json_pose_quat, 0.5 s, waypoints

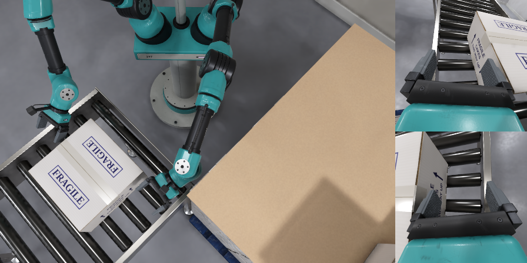R 641 -495 998, 69 -45 -57, -59 -80 -9, 94. L 903 -94 1017, 56 -79 -25, -81 -59 4, 94. Camera 1017 70 2102, -33 1 -94, 0 100 1
{"right": {"position": [0.641, -0.495, 0.998], "rotation": [0.107, 0.834, -0.299, 0.452], "gripper": 0.094}, "left": {"position": [0.903, -0.094, 1.017], "rotation": [0.293, 0.711, -0.349, 0.536], "gripper": 0.094}}

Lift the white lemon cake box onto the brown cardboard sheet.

{"right": {"position": [0.661, -0.487, 0.984]}, "left": {"position": [0.912, -0.107, 0.990], "rotation": [0.293, 0.710, -0.349, 0.537]}}
